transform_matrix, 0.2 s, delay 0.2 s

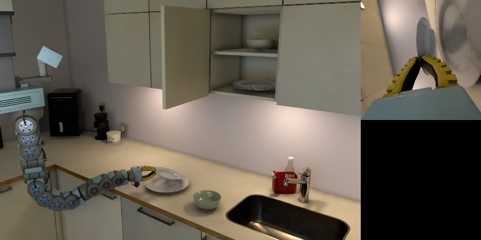R 651 -345 998, 87 -49 3, 3 -1 -100, 4. Base. Camera -686 -1608 1789, 75 60 -26, 62 -78 -1
matrix: -0.489 0.032 0.872 0.651 -0.873 -0.012 -0.488 -0.345 -0.005 -0.999 0.034 0.998; gripper: 0.004
base: 0.000 0.000 0.000

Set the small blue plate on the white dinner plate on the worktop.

matrix: -0.504 0.032 0.863 0.649 -0.864 -0.013 -0.504 -0.359 -0.005 -0.999 0.034 0.993; gripper: 0.000
